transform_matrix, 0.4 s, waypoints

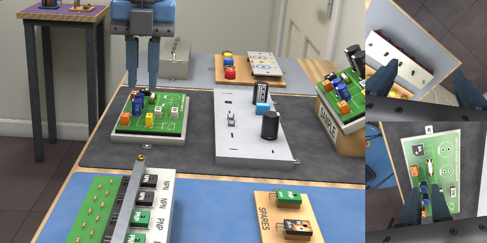R 406 -205 70, 0 0 -100, 89 -46 0, 21. L 561 119 130, 0 0 -100, 0 100 0, 94. Base. Camera 120 -878 298, 44 82 -38, 89 -46 4
right matrix: 0.463 0.886 -0.001 0.406 0.886 -0.463 -0.002 -0.205 -0.002 0.000 -1.000 0.070; gripper: 0.021
left matrix: -1.000 0.000 0.000 0.561 0.000 1.000 0.000 0.119 0.000 0.000 -1.000 0.130; gripper: 0.094
base: 0.000 0.000 0.000

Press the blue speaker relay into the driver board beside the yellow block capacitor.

right matrix: -0.138 0.990 0.000 0.480 0.990 0.138 -0.001 -0.238 -0.001 0.000 -1.000 0.065; gripper: 0.028
base: 0.001 0.000 0.001
